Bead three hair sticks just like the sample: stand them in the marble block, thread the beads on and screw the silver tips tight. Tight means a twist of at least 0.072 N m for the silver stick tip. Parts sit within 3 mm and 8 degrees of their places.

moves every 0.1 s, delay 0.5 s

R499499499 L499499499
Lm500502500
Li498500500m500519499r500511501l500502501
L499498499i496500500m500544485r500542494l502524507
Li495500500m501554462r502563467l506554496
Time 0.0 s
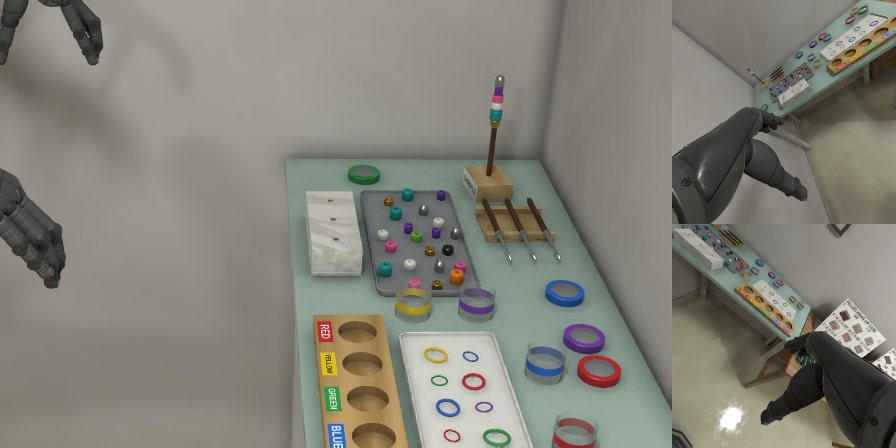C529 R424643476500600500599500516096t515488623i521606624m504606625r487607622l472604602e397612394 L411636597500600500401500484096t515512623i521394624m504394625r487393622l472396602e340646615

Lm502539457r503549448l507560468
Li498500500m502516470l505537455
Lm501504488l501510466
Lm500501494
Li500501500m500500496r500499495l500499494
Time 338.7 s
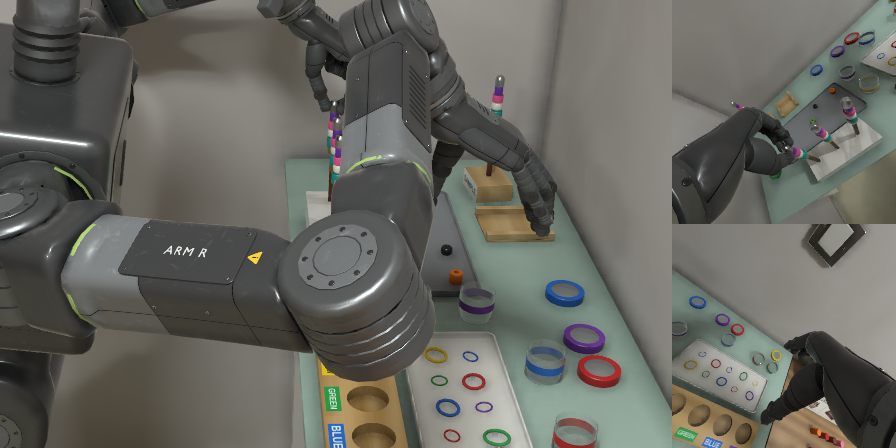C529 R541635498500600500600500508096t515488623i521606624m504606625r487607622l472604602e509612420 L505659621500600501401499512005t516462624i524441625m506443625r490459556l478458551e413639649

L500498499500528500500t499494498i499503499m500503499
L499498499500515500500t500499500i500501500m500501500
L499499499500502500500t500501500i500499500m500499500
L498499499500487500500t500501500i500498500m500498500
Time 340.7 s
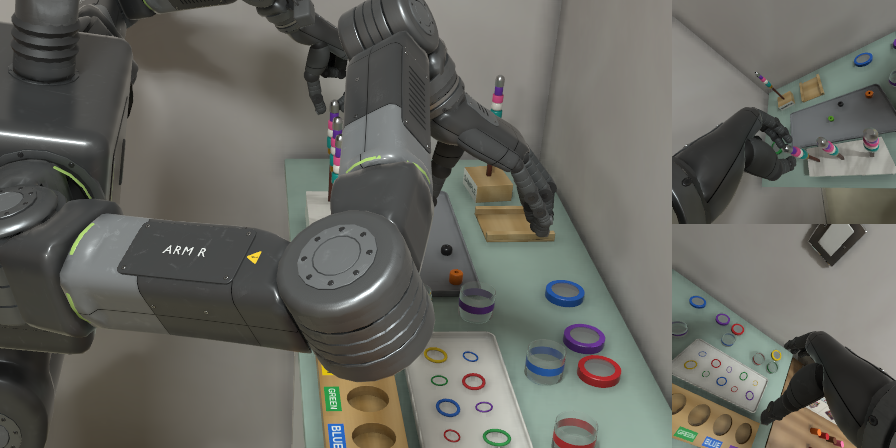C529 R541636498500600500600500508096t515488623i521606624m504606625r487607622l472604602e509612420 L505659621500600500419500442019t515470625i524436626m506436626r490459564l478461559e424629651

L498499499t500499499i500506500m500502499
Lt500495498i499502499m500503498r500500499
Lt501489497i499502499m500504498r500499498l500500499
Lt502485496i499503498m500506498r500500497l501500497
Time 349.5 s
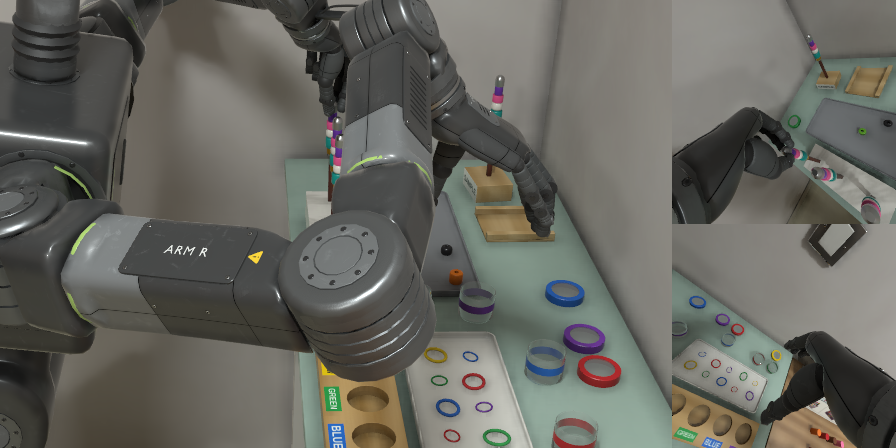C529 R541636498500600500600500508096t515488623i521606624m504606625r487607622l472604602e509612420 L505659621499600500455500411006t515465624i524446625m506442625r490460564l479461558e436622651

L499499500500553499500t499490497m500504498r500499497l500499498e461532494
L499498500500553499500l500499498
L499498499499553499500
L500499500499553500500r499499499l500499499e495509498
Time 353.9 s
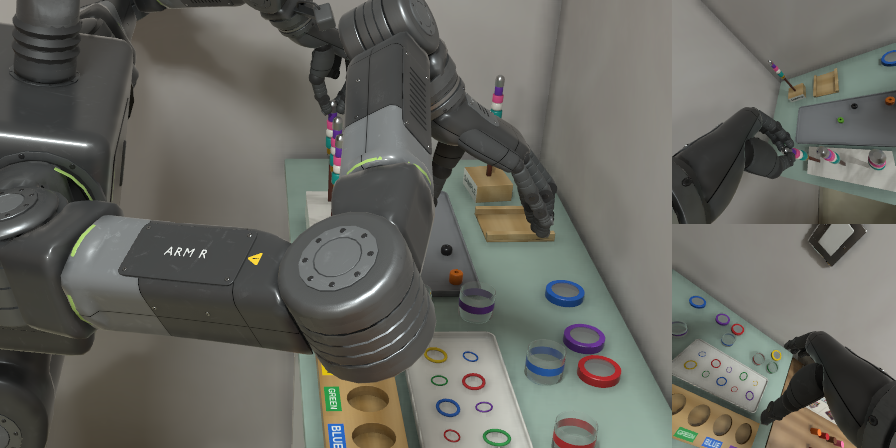C529 R541636498500600500600500508096t515488623i521606624m504606625r487607622l472604602e509612420 L505659621499600501410500456006t517464624i524445626m506442625r490459558l479460553e418635650

L501498499499552499500
L501498499499544499500
L500498499500534499500t497493498i499504499m500503499
L499498499500521500500t499497499i500502499m500501499
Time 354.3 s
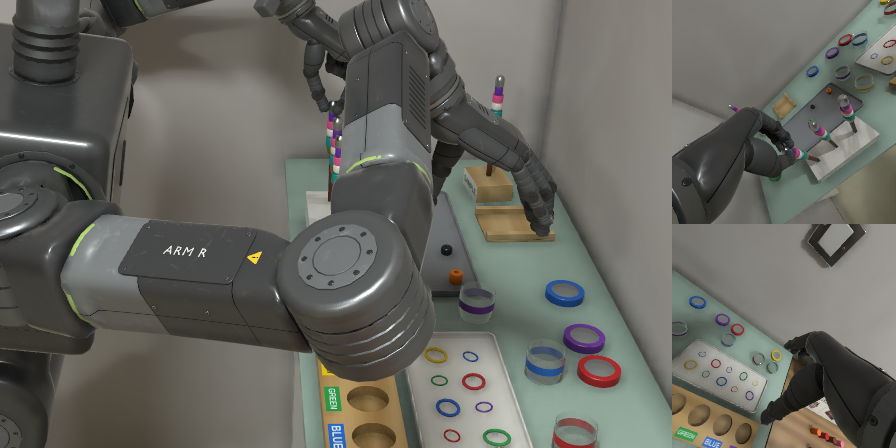C529 R541635498500600500600500508096t515488623i521606624m504606625r487607622l472604602e509612420 L505659621500600501403500525005t517464624i524445625m506443625r490458557l478458552e413639649

Lt500501500i500500499m500499500
L499499499500494500500t500501500i500500499m500498500
L499499499501482500500t499502500i499499500m500497500e489513497
L498499499501467500500t499502500i499498500m500497500
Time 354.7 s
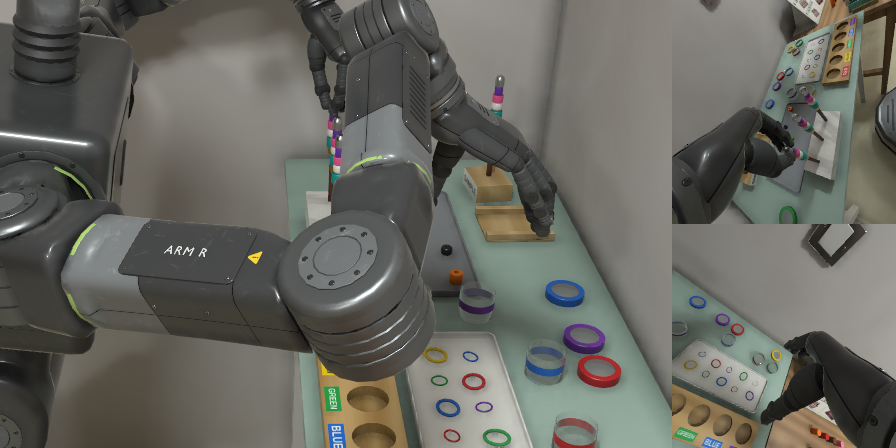C529 R541636498500600500600500508096t515488623i521606624m504606625r487607622l472604602e509612420 L505659622501600500437501578005t517464624i524444626m506444624r490457556l478458551e420633651

L498498499500457500500t500504500i500496500m500495500
L498499499500450500500t500503500i500496500m500497500r500501501l500500501
L499499498500449500500t499502500i500496500m500498501r500501504l500501504
L500498497500449500500m500499501l500501503e497502499
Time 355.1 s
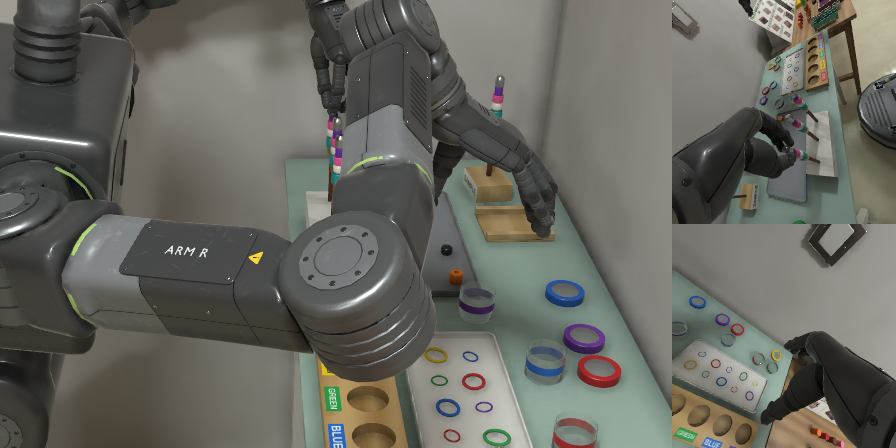C529 R541636498500600500600500508096t515488623i521606624m504606625r487607622l472604602e509612420 L505659622501600500442501582008t518465624i524442625m506442624r490457556l478458551e420634651

L500498497500449500500t498501500r500501507l501502505
L500498498500449500500m500499500r500501505l501500503
L500499498500449500500r500501505l500500503
L500499498500449500500r500500502l500500502
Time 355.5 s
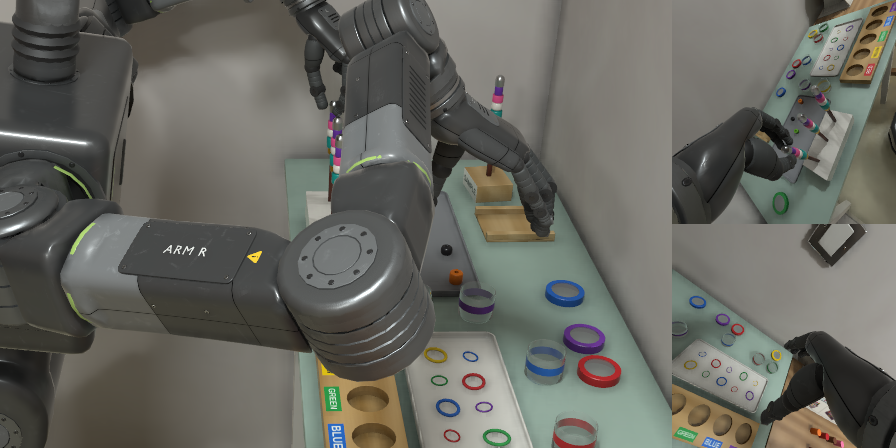C529 R541636498500600500600500508096t515488623i521606624m504606625r487607622l472604602e509612420 L505659622500600501407500536016t517469624i524438625m506438624r490458557l478459552e413639649

L501499498501450500500t500499500i500502500m500502500r500500502l501501502
L501499499501458500500t500496500i500505500m500505500r500500501l501501502
L500499499501468500500
L499499499500481501500t500496500i500505500m500505500
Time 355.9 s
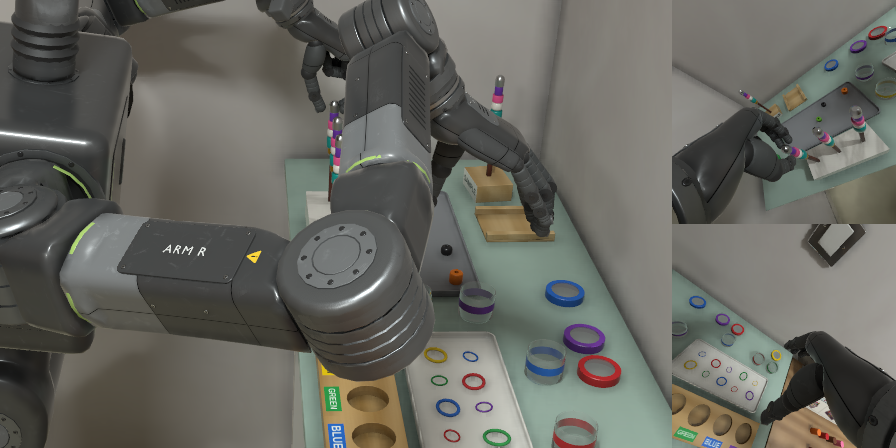C529 R541636498500600500600500508096t515488623i521606624m504606625r487607622l472604602e509612420 L505659621500600500405500469018t515470624i523436625m506436625r490459564l478460557e417634650

L499499499500492501500t500497500i500505500m500505500
Lt500501500i500505500m500505500
Lt500499500i500502500m500501500
Lt500494498i500501499m500501498r500500499l500500499
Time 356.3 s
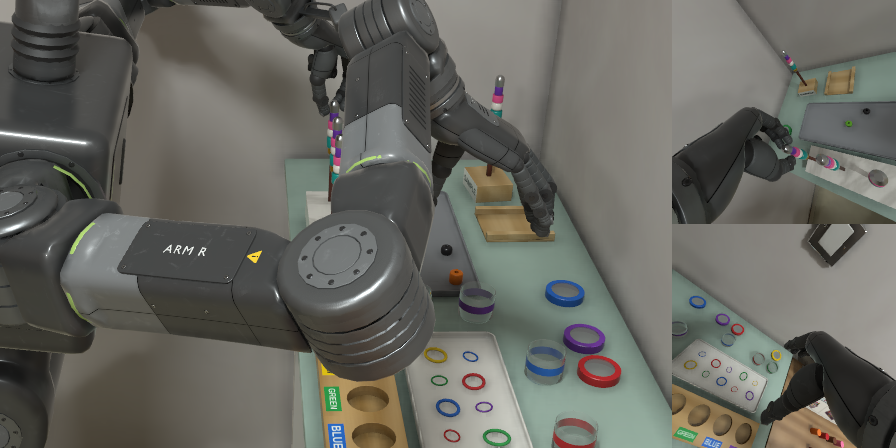C529 R541636497500600500600500508096t515488623i521606624m504606625r487607622l472604602e509612420 L505659621500600501441501420013t515468624i524440625m506439625r490460566l479461559e432624651

Lt501488497i499502499m500503498r500500497l500500498
L499499499500504500500t501485495i499505498m500506497l501500497
L499498499500514500500t501487496r500500497
L499498499500527500500i498507497m499508497r500500497l501499497
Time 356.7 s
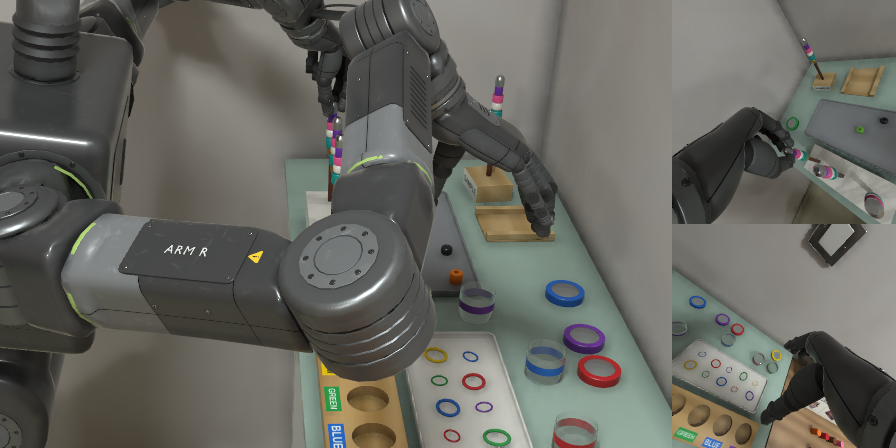C529 R541636498500600500600500508096t515488623i521606624m504606625r487607622l472604602e509612420 L505659621500600501450500413008t515468625i524445626m506444626r490460566l479461560e435623651

L498499499500539500500r500500497
L498499500500548500500m499507497r500500497l500500498e455532497
L498499500500552499500m500505498r500500497l500500498
L499498500499553499500
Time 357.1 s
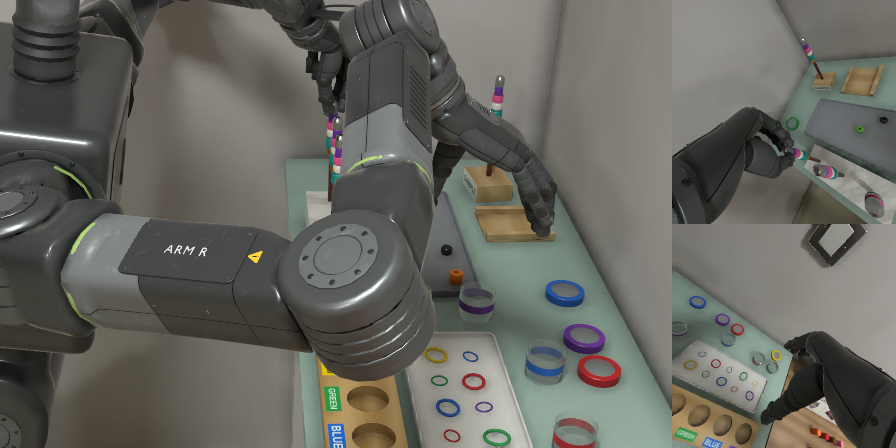C529 R541636498500600500600500508096t515488623i521606624m504606625r487607622l472604602e509612420 L505659621499600500447500415005t516464624i524444626m507443625r490460564l479461557e432624651

L499499500499553499500t496488496i499508497r500499497l500499498e481519494
L500499500500553499500
L500498500500553499500
L500499500499552500500t495489496m500503498r499499499l500499499
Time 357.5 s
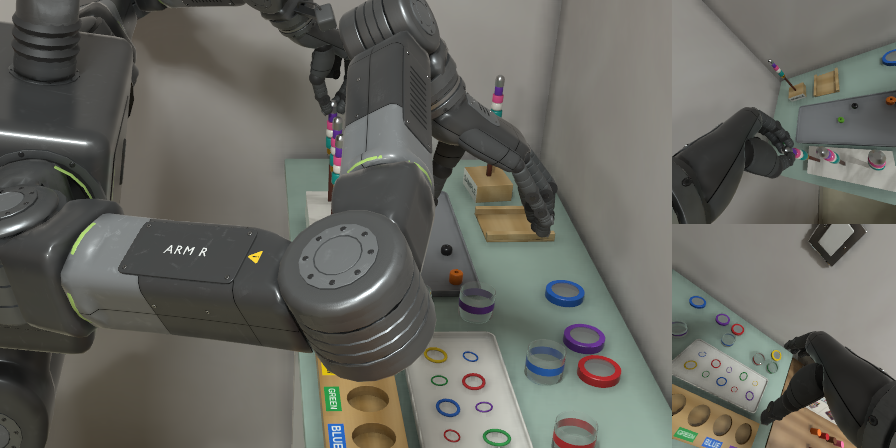C529 R541636498500600500600500508096t515488623i521606624m504606625r487607622l472604602e509612420 L505659621499600501411499455004t518464624i523444625m506446625r490460560l479460554e418634650

L500498500499553500500
L500498499500549500500
L500498499500540499500t493489496m500502499r500498499
L500498499500527499500t496494498i499505498m500501499r500499500
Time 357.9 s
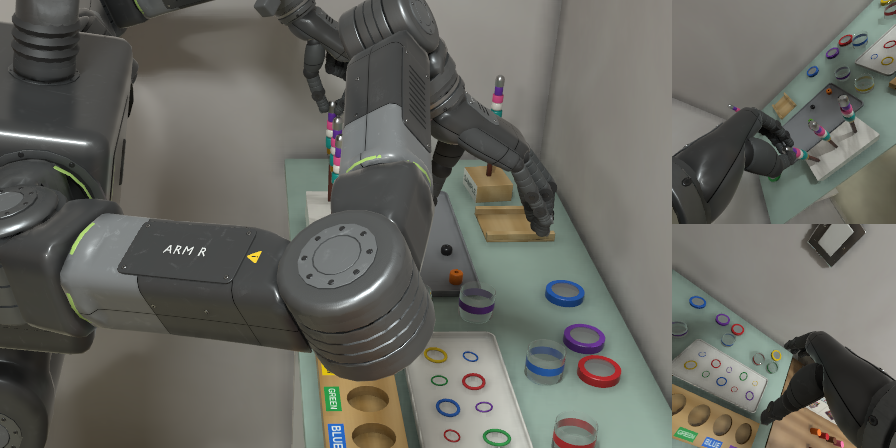C529 R541635498500600500600500508096t515488623i521606624m504606625r487607622l472604602e509612420 L505659621500600501403500524004t519463624i524443625m506446625r490459557l479459552e413639649

L499498499500515500500t499500500i500501500m501500500r500501500
L498498499500501500500t502501500i499500500m500499500
L498499499500487500500t502502500i499500499m500498500
L498499499500473500500t500502499i500499499m500497500e484516497
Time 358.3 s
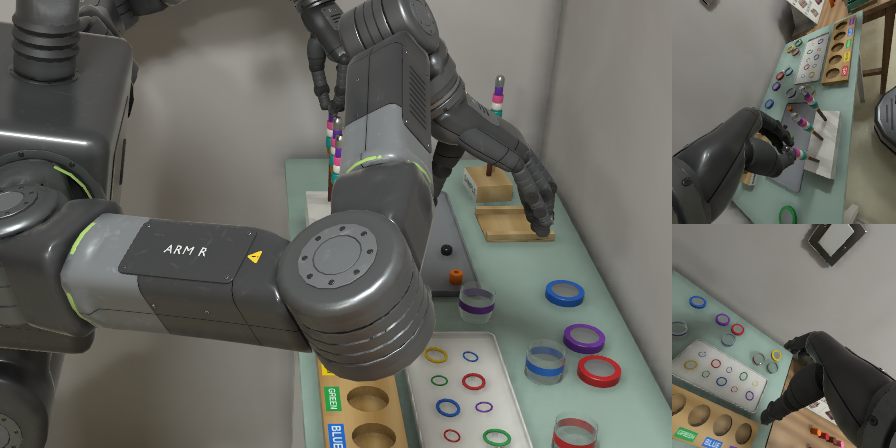C529 R541636498500600500600500508096t515488623i521606624m504606625r487607622l472604602e509612420 L505659622500600500439500580003t519463624i524443625m506446624r490458556l478459551e421632651

L498499499501460500500t500502500i500498500m500496501
L499498498501451500500t499504500i500495500m500492501r500500503l500501501
L499498498500447500500t498504501r500501504l501502505e482515495
L499499498500447500500t497502500i500498500r500499505l500501504
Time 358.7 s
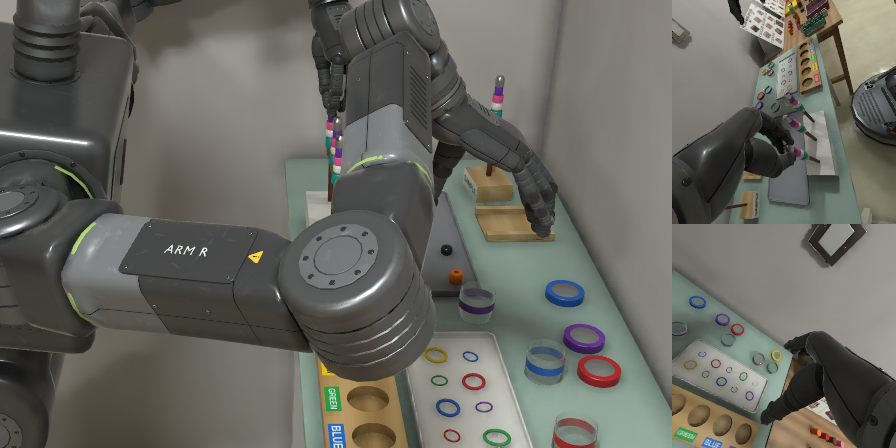C529 R541636498500600500600500508096t515488623i521606624m504606625r487607622l472604602e509612420 L505659622501600500452501588007t519465624i524441626m506446624r490459556l478459551e422631651

L500499498500446499500r500501505
L500499497500447500500t498500500r500501504l500500502
L500498497500446500500r500501503
L501498498500446500500r500500502
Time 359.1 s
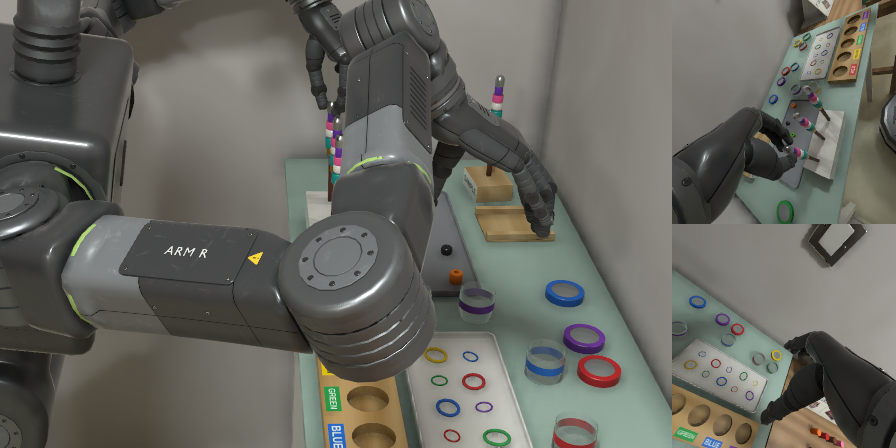C529 R541636498500600500600500508096t515488623i521606624m504606625r487607622l472604602e509612420 L505659622500600501413499549015t518469624i524437625m506439625r490459558l478459552e414638649

L501499498500446500500l500500502
L501499498500451500500t500496500i500505500m501504500r500500501l501501503
L500499498501460500500
L500499499501473501500t500496500i500506500m500504500
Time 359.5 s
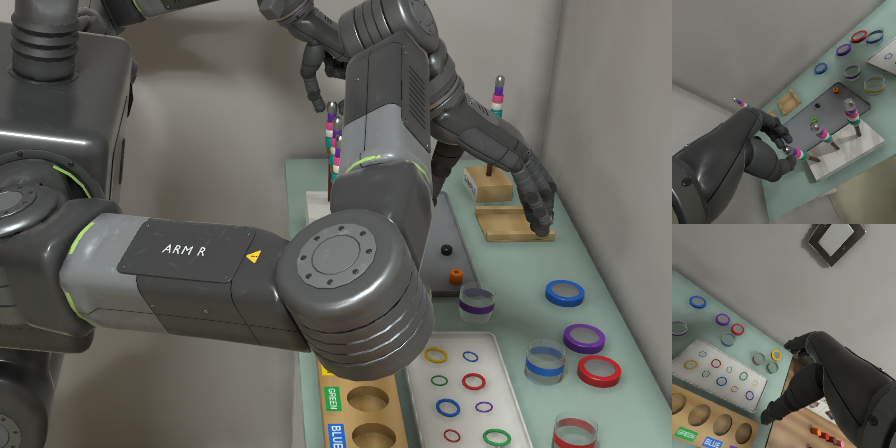C529 R541636498500600500600500508096t515488623i521606624m504606625r487607622l472604602e509612420 L505659621500600501402500480018t515470624i524436625m506437625r490460564l478460556e416635650

L499499499500486501500t500496500i500506500m500505500
Lt500496500i500506500
Lt500501500i500506500m500499500
Lt500496499i499502499m499502499
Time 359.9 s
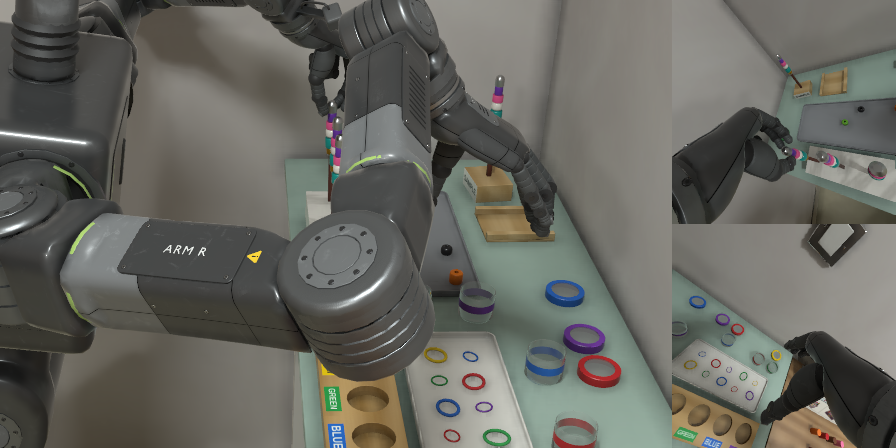C529 R541636498500600500600500508096t515488623i521606624m504606625r487607622l472604602e509612420 L505659621500600500437500422014t515468624i524439626m506439625r490460566l479461559e431625651

L499499499t501490497i499503498m499505498r500499498l500499498
Lt501489497i499502498r500500497l501500497
L499498499501505500500t501491497m500505498r500500497l501500497
L499498499500514500500i499503499m500507498r500500497l501500497
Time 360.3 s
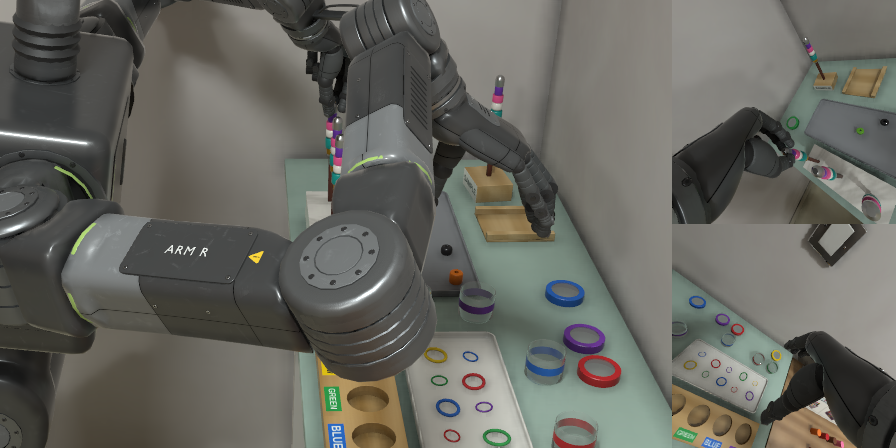C529 R541636498500600500600500508096t515488623i521606624m504606625r487607622l472604602e509612420 L505659621500600500453500412007t515466625i524446626m507442626r490460566l479461560e435623651

L499499499500526500500t500492498m500507497r500500497
L498499500500539500500r500500497l500500498
L498498500500548500500t499491497r500500497l500500498e455532498
L498498500500552499500t498489496i499504498l500500498
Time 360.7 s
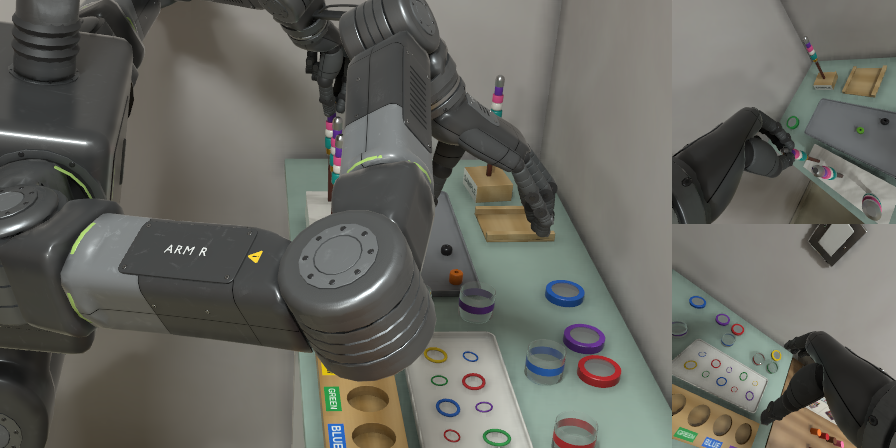C529 R541636498500600500600500508096t515488623i521606624m504606625r487607622l472604602e509612420 L505659621500600500452500412004t515464624i524447625m506441626r490460564l479461557e435623651

L499499500500553499500t497488496i499506498r500499497l500499498e469529493
L500498500500553499500t495488496i498507497m500506497
L500498500499553499500i498508497l500499499
L499499500499553499500t497488496i498507498r500499499l500499499
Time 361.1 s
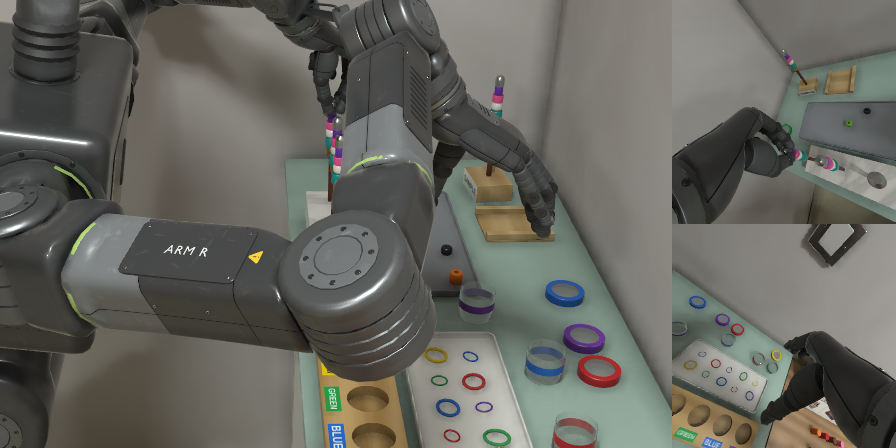C529 R541636498500600500600500508096t515488623i521606624m504606625r487607622l472604602e509612420 L505659621499600501422500438004t517464624i524447625m506443625r490460560l479461554e422631651

L500498500499553500500i499504499m500507497e510496502
L500498500500552500500
L501498500500548500500t494490496i498505498m500506498r499498499l500499499
L500498499499539499500t493492497i499504498m500505498
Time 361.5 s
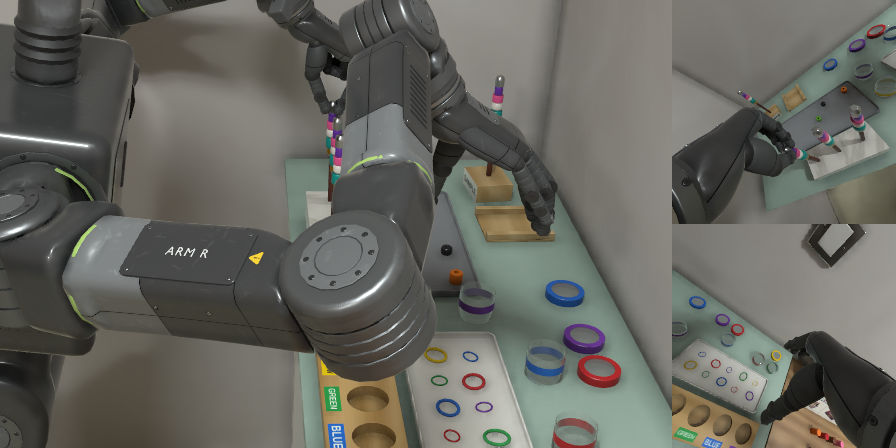C529 R541635498500600500600500508096t515488623i521606624m504606625r487607622l472604602e509612420 L505659621499600501400499496003t520462624i524446625m506444625r490459557l479460552e414638649

L500498499499527500500t492491497i499505498
L499498499500514500500t491493497m500504498
Lt491492497
Lt490491496m500505497
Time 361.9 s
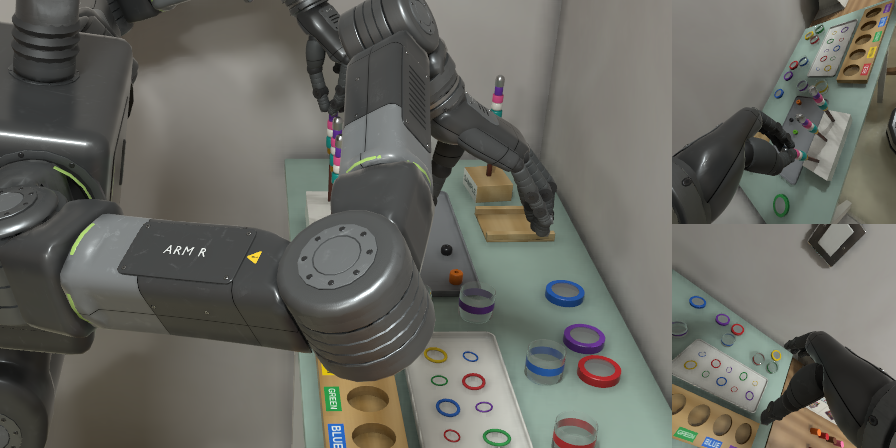C529 R541636498500600500600500508096t515488623i521606624m504606625r487607622l472604602e509612420 L505659621500600501427499568000t522461624i524447625m506444625r490459556l478459551e418635650

hold
Lt496492497m500506498
L500498499500498500500t496497499i500501500m500504499
L499498499500488500500t496499500i499500500m500502499r500500501l501501502
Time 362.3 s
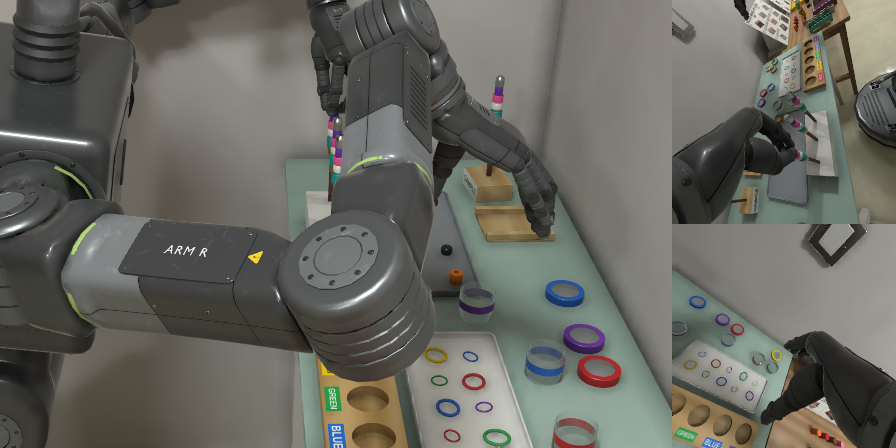C529 R541636498500600500600500508096t515488623i521606624m504606625r487607622l472604602e509612420 L505659621501600500452500588000t523460623i524447625m506444625r490457556l478458550e423631651

L499499499500479500500r500501503l501501503
L498499499500483500500r500501503l501501503
L499498499500492500500r500501502
Li501500500m500503499r500501502l500501501
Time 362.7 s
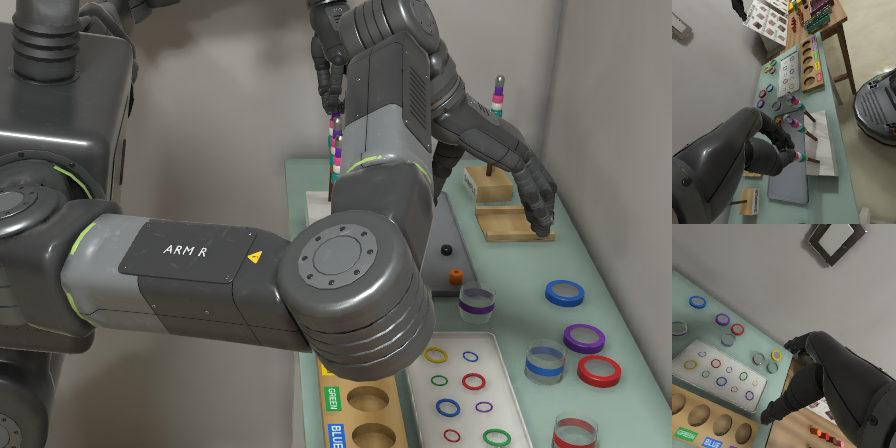C529 R541636498500600500600500508096t515488623i521606624m504606625r487607622l472604602e509612420 L505659621501600500452500588000t520460623i523449625m506443625r490457556l478458550e423631651

hold
hold
hold
L499499499t499499500m500502500
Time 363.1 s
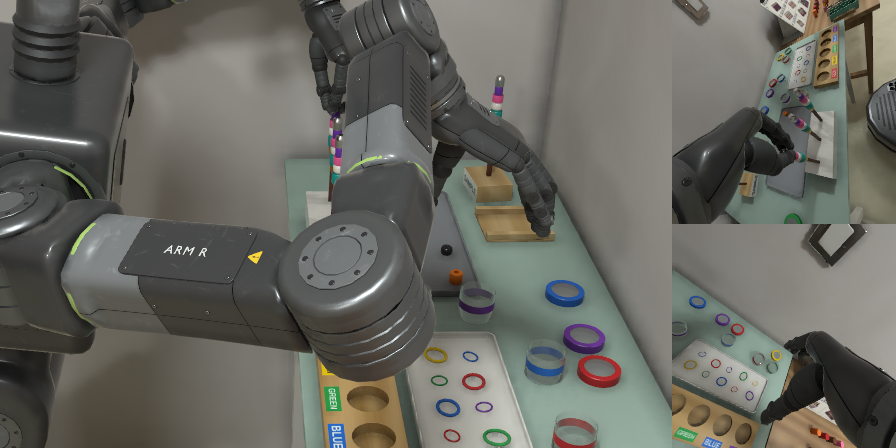C529 R541636498500600500600500508096t515488623i521606624m504606625r487607622l472604602e509612420 L505659621500600500435500576002t519462624i523448625m506442625r490458559l479459553e419634651

L499499499500501500500t500501500m500501500
Li500499500m500499500
L499499500500500500500t500502500i500498500m500498500
L499499499500490500500t499502500i500497500m500497500
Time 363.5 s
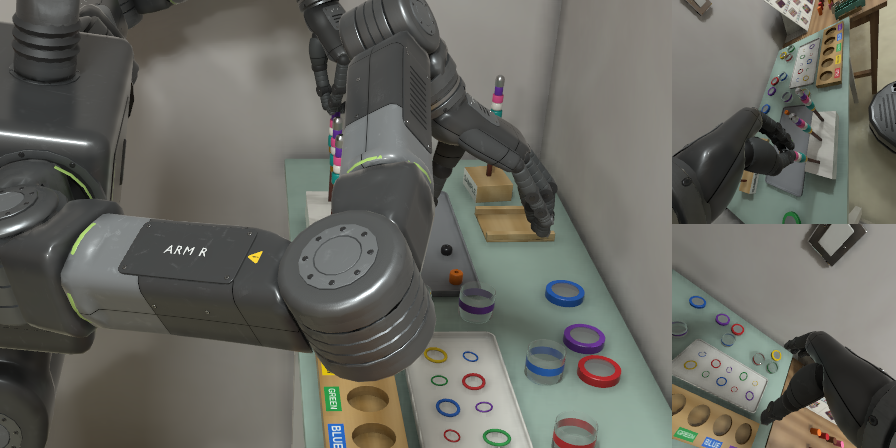C529 R541636498500600500600500508096t515488623i521606624m504606625r487607622l472604602e509612420 L505659621500600500435500576002t519462624i524448625m506442625r490459560l478460554e419634651

L499499499501477500500t499503500i500496500m500497499e487511498
L498499499501460500500t498508500i500489500m500493499r500500502l500500502
L498498499500450500500t497507500i500490501r500501503l500501504e482515496
L499497499500454499500r500501503l501501504
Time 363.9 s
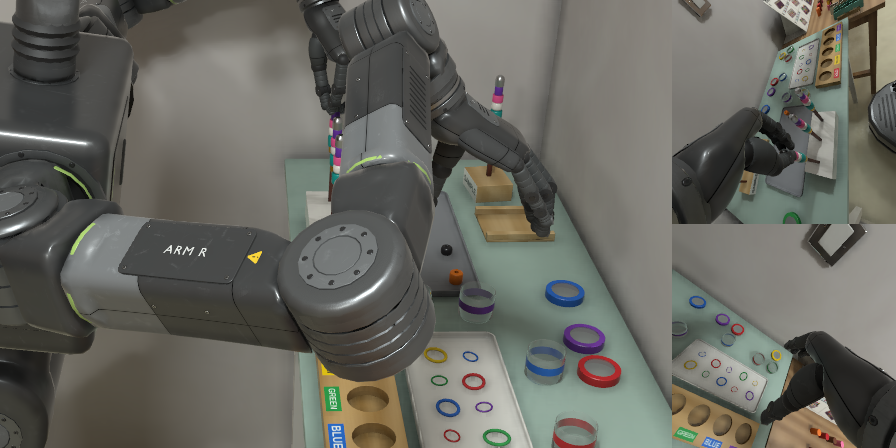C529 R541636498500600500600500508096t515488623i521606624m504606625r487607622l472604602e509612420 L505659621500600500435500576004t519463624i523447625m506441626r490459560l478460554e419634651

L500498499500464499500m500500501r500501503
L500499499500479500500i500499500m500501500r500500502l501500502
Lt499500500r500500502
Lm500501500
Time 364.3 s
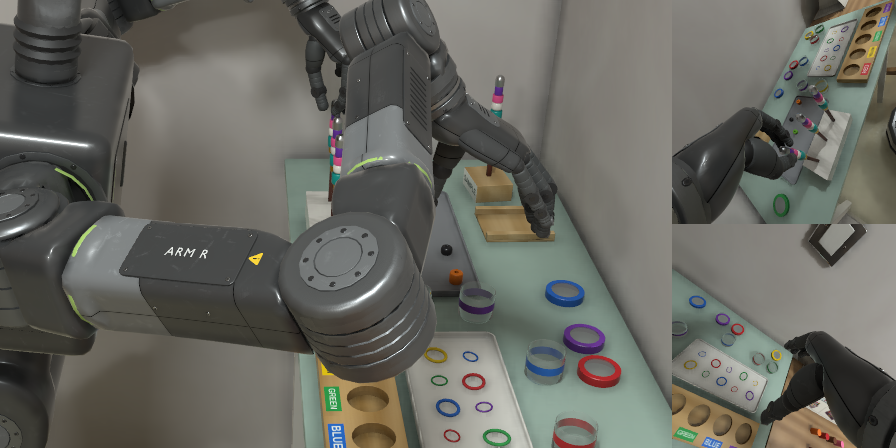C529 R541636498500600500600500508096t515488623i521606624m504606625r487607622l472604602e509612420 L505659622500600501408500539019t517470624i523438625m506434625r490459562l478461556e413638649

hold
hold
L500498498500499500500t500495500i500505500m500505500
L500498497
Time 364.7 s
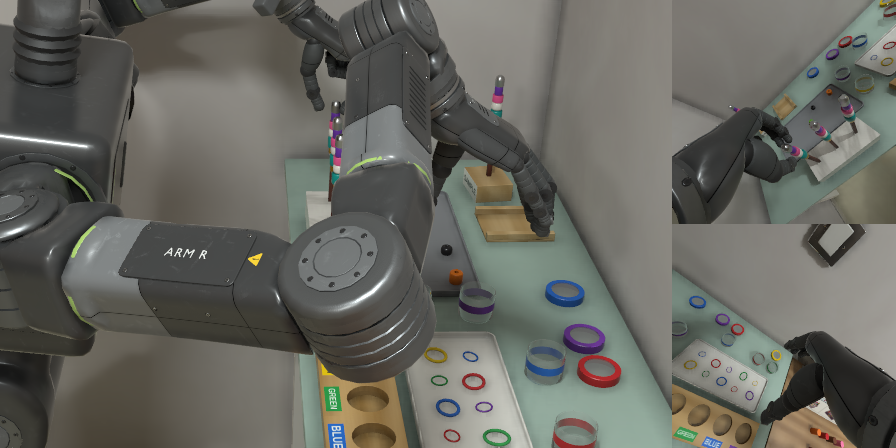C529 R541636497500600500600500508096t515488623i521606624m504606625r487607622l472604602e509612420 L505659621500600500400500506022t516472624i523435625m506434625r490460565l479461559e412638649

Li500505500m500505500
Lt500496500i500506500m500505500
Lt500496500i500505500m500505500
Lt500496500i500506500m500506500
Lt500499499i500502499m500502499
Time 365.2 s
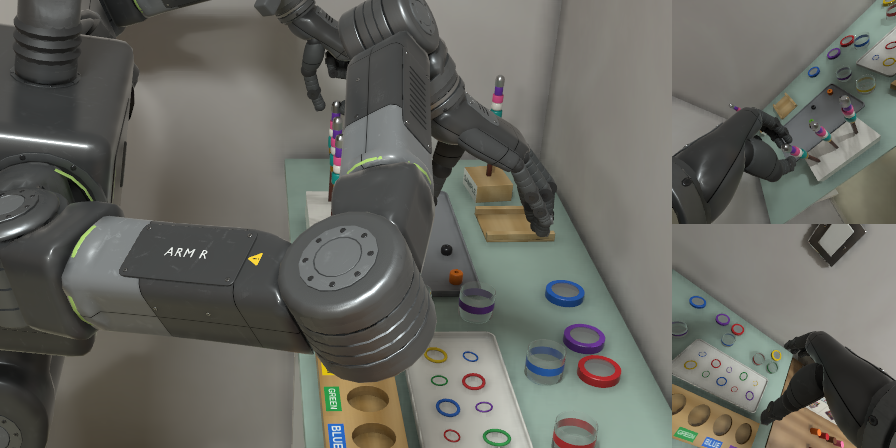C529 R541636498500600500600500508096t515488623i521606624m504606625r487607622l472604602e509612420 L505659621500600500400500505015t515468624i524439626m506438626r490460566l479461560e412638649

Lt500493498i499503499m500503498r500500499l500500499
Lt501487496i499504498m500504497r500500497l500500497
Lt501485495i499506498m500506497l501500497
L500499499500504500500r500500497
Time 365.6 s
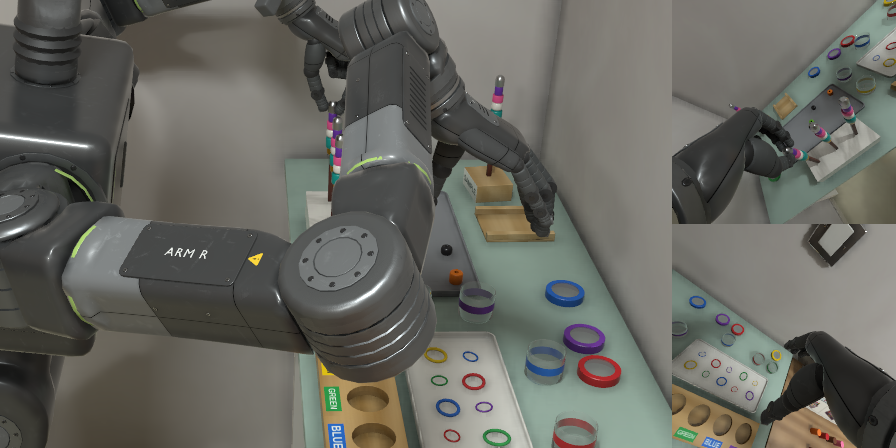C529 R541636498500600500600500508096t515488623i521606624m504606625r487607622l472604602e509612420 L505659621500600500400500505008t515466625i524444626m506443626r490460566l479461560e413638649

L500499499500513500500i498507498m499507497r500500497l501499497
L499499499500525500500i498508497e500503500
L499499500500536500500r500500497l500500498
L500499500500543500500r500499497l500500498
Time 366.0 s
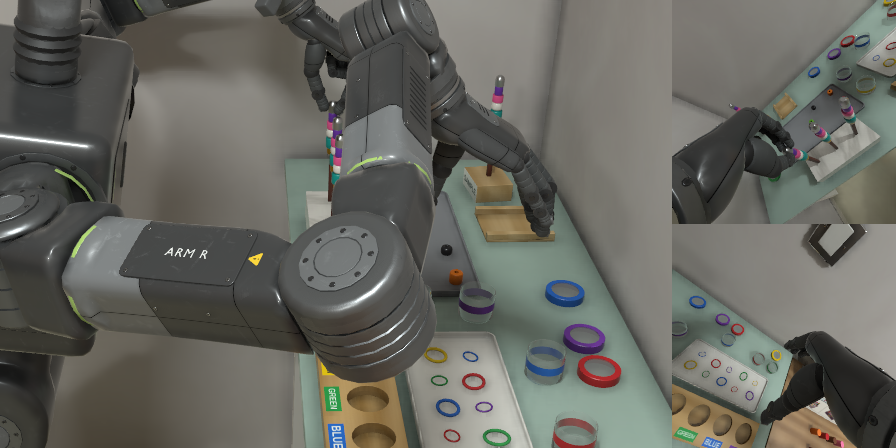C529 R541636498500600500600500508096t515488623i521606624m504606625r487607622l472604602e509612420 L505659621500600500400500505006t515464624i524444626m507443625r490460563l479461557e412638649

L501499500500546500500
L500498499500543499500
L500498499500534499500t496488496r500499498l500499498
L500498499500522499500t495490497i498506498m500504499
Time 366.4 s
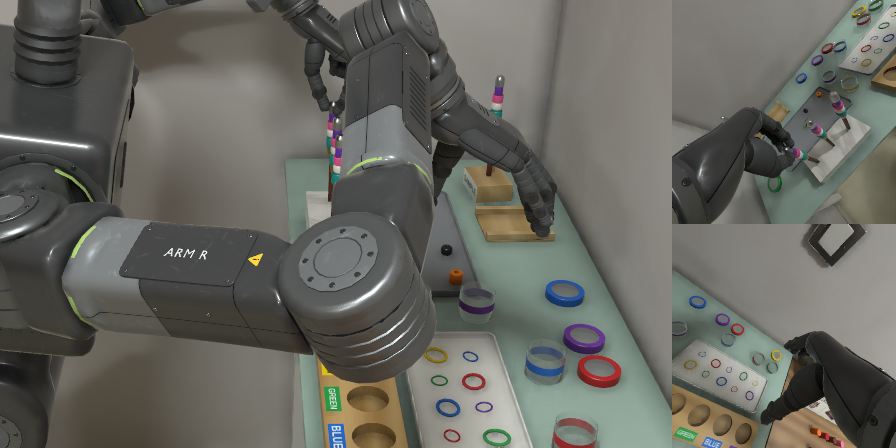C529 R541636497500600500600500508096t515488623i521606624m504606625r487607622l472604602e509612420 L505659621500600500406500535004t517464624i524445625m506443625r490460560l479460554e413639649

L500498499500511500500m500503499
Lt494489496i498508497r499499499l500499499
Lt494488496i498509497
Lr499498499
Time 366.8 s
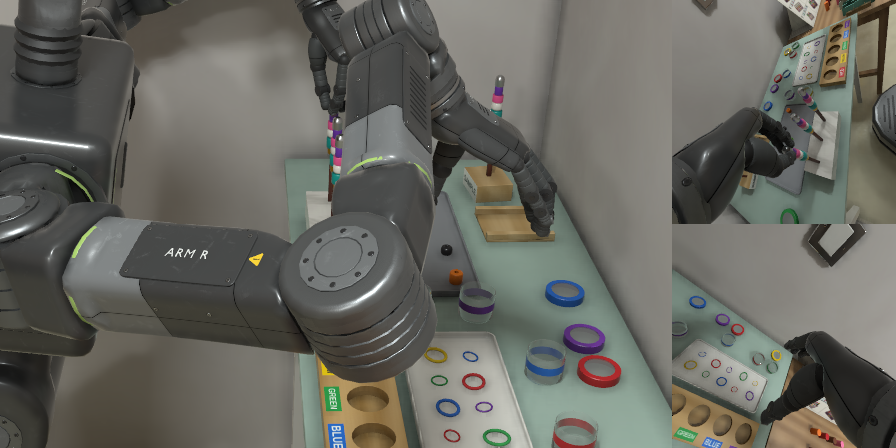C529 R541636498500600500600500508096t515488623i521606624m504606625r487607622l472604602e509612420 L505659621501600500435500576003t519463624i524445626m506445625r490459558l479460553e418635650

L499499499501498500500t493490496i499507497
L499499499501488500500t493492497i499506498m501501499r500499500
L498499499500480500500t493494498
L498498499500483500500t495494498i499505498m501501499l500500501
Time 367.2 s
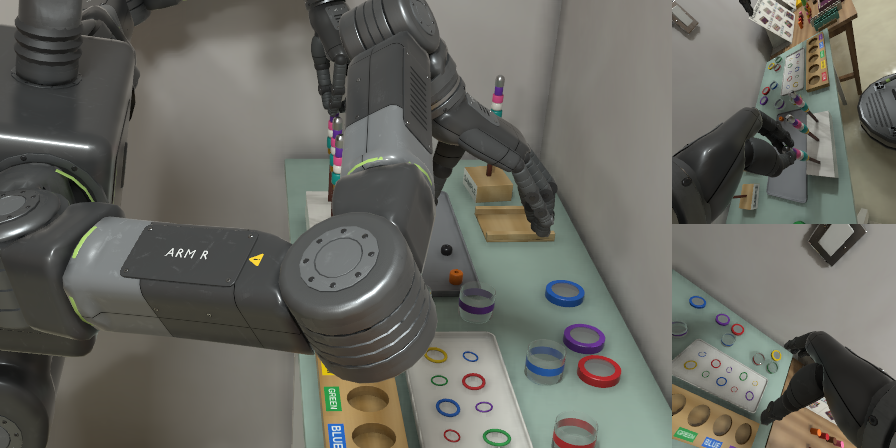C529 R541636498500600500600500508096t515488623i521606624m504606625r487607622l472604602e509612420 L505659621501600500447501585003t519463624i524444626m505446625r490458556l478459551e422632651

Lt497495498i499504498r500500501
Lr500501502
Lt498495498i499503499l501501502
Lt498496499r500501502
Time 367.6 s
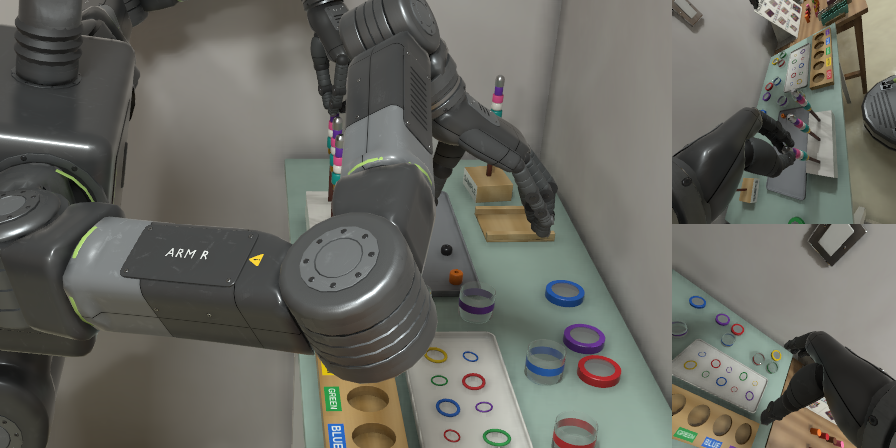C529 R541636498500600500600500508096t515488623i521606624m504606625r487607622l472604602e509612420 L505659621500600500436500576005t516464624i524444626m506444625r490457556l478458551e419634651

L499498499500500499500m500501500
L499499499500499500500t499496499l501500501
Lt500498500i499502500
Lt501500500i500500499m500500499r500500499l500500499
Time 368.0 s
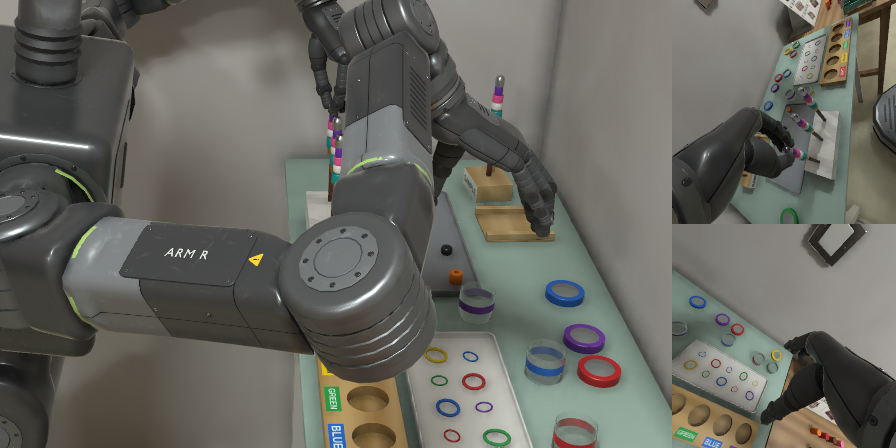C529 R541636498500600500600500508096t515488623i521606624m504606625r487607622l472604602e509612420 L505659621500600500430500572006t515465624i524444625m507444625r490458558l478459552e418634650

L500499499t500501500i500499500m500499500l500500499
L500499499500501500500t500502500i500498500m500498500
Li500498500m500497500
Lt500503500i500497500m500497500
Lt500505500i500492500m500493500r500500502l500500502
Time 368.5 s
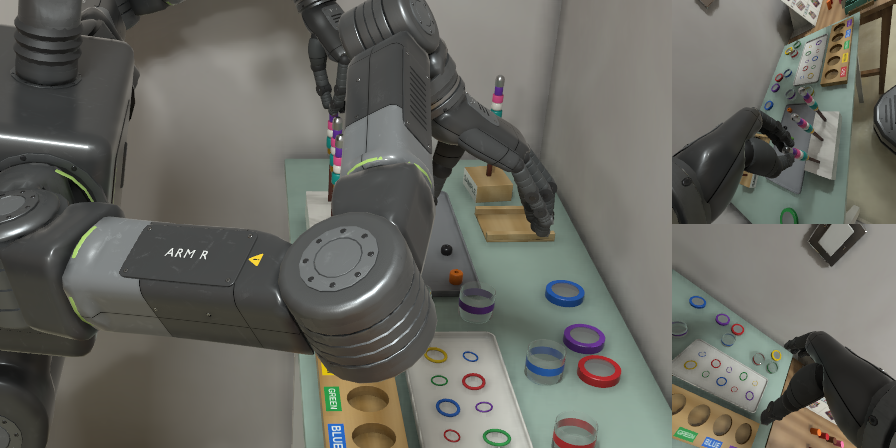C529 R541636498500600500600500508096t515488623i521606624m504606625r487607622l472604602e509612420 L505659621500600500430500571006t515465624i524444626m507444626r490458559l479459553e418634650

Lt500504500i500493500r500501504l500500503
Ll500501503
L499497499r500500503l500500502
L499493499r500500503l500500502
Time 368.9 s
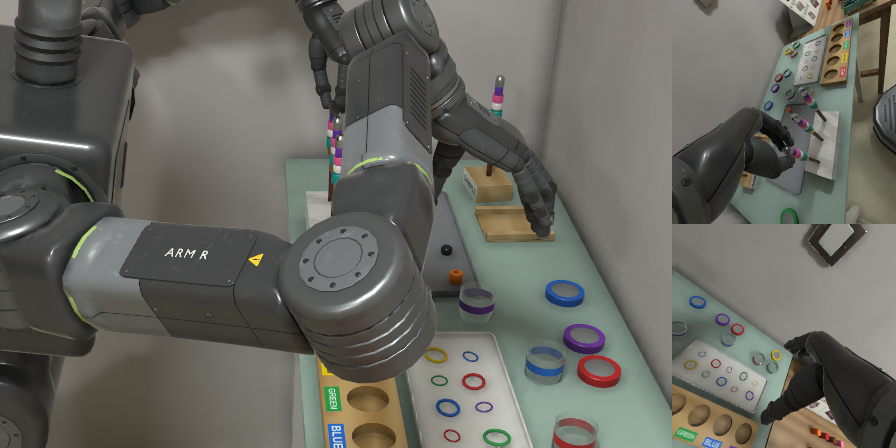C529 R541636498500600500600500508096t515488623i521606624m504606625r487607622l472604602e509612420 L505659621500600500430500572011t515467625i524442625m506441625r490458558l478459553e418634650

L499486499
L496475498i499500500r500500502l501500502
L491465498t500502500i499498500m500498500r500500502
L479457498t500508500i500492500m500492500
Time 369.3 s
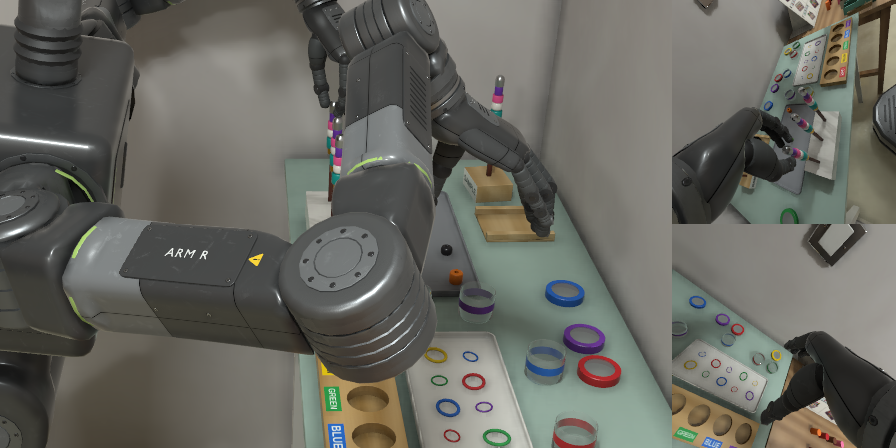C529 R541636498500600500600500508096t515488623i521606624m504606625r487607622l472604602e509612420 L505659621500600500430500572022t515471625i524435625m507435625r490459562l478460556e418634650

L469455497t500513500i500487500m500487500r500501501l500501501
L464460497t500517500i500484500m500484500
L466467497t500518500i500483500m500483500
L475476498t500518500i500483500m500483500
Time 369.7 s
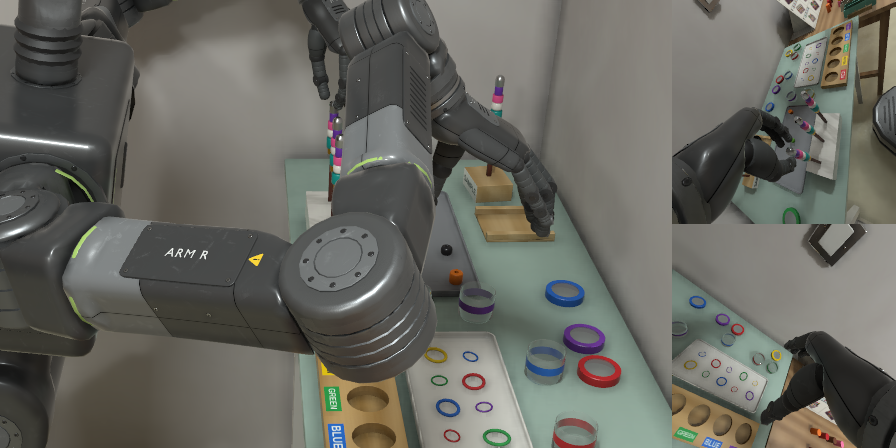C529 R541636498500600500600500508096t515488623i521606624m504606625r487607622l472604602e509612420 L504652621500600500430500572022t515472625i524434625m507435625r490459565l478460558e419633651

L484484498t500517500i500484500m500483500
L493492498t500516498i500485499m500483500
hold
hold
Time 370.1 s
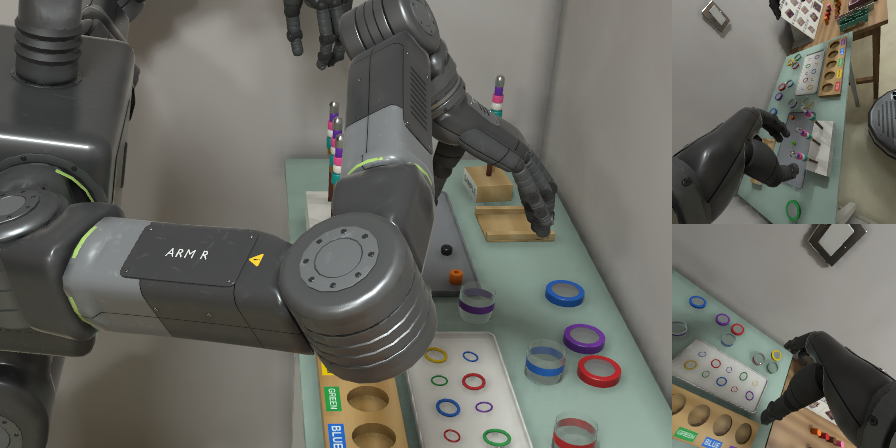C529 R541636498500600500600500508096t515488623i521606624m504606625r487607622l472604602e509612420 L493637620501600500430501572054t515487625i524418626m507419625r490460566l478461559e417634650

Li500499500
hold
hold
hold
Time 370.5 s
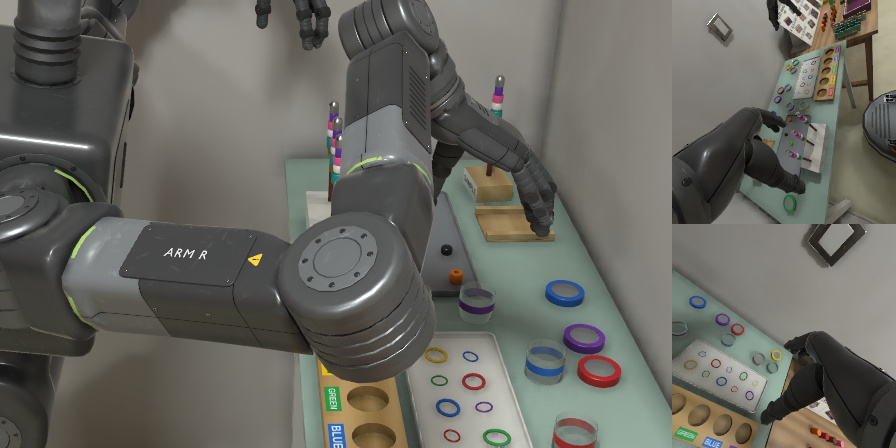C529 R541636498500600500600500508096t515488623i521606624m504606625r487607622l472604602e509612420 L488631620501600500430500572096t515509624i524397625m507396626r490460566l478461559e417634650

hold
hold
hold
hold
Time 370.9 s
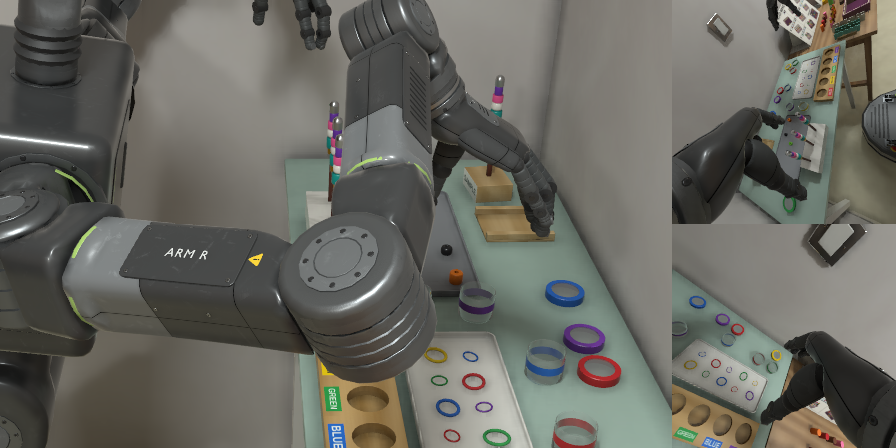C529 R541636498500600500600500508096t515488623i521606624m504606625r487607622l472604602e509612420 L488631620500600500430500572096t515512623i524395625m507393626r490460566l478461559e417634650

hold
hold
hold
hold
